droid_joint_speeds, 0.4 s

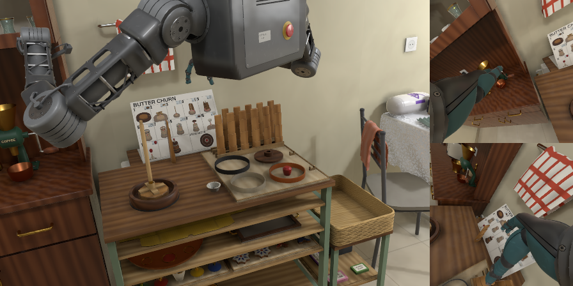R joints 3 44 -10 130 34 -82 25, 460 -260 390, -1 0 -100, 99 17 -1, 96, tips 15 -12 123, 23 106 124, 6 106 125, -10 39 70. L joints 22 52 -11 113 51 -80 16, 543 339 457, 0 -1 -100, -98 17 0, 28, tips 55 -104 74, 26 -143 97, 4 -150 106, -17 -142 101. Torso joints 637. Base. Camera -644 834 749, 64 -67 -38, -74 -66 -8

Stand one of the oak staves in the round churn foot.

[0.17, -0.05, -0.19, -0.33, 0.17, 0.30, -0.43, 0.26, 0.001, 0.044, 0.004, 0.001, -0.046, 0.003, 0.000, -0.040, 0.000, 0.000, 0.003, -0.003, 0.00, 0.00, 0.00, 0.00, 0.00, 0.00, 0.00, 0.71, 0.000, 0.000, 0.000, 0.000, 0.000, 0.000, 0.000, 0.000, 0.000, 0.000, 0.000, 0.000, 0.000, 0.000, 0.000, 0.000]
